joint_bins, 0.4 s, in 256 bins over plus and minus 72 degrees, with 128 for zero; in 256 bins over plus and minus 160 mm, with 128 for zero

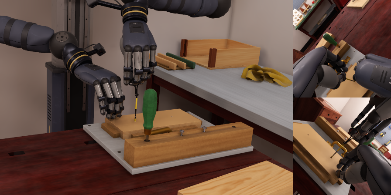R joints 0 34 -49 108 -27 -36 60, 433 -92 38, 36 14 -92, 87 32 39, 1, tips 16 39 124, 21 56 125, 4 55 125, -12 57 121, -28 58 110. L joints 45 13 -78 102 14 -80 63, 458 -69 128, 0 0 -100, -95 32 0, 0, tips 11 -41 121, 22 -53 124, 2 -59 124, -13 -54 122, -28 -53 109. Torso joints 916. Base. Camera 1334 -536 391, -82 49 -29, 49 87 7

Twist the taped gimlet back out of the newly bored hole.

128 128 128 128 128 128 128 52 127 128 127 128 128 128 128 128 128 128 128 128 128 128 128 143 141 124 132 169 158 75 77 130 134 129 127 122 128 129 125 129 128 121 128 129 120 128 128 128 128 128
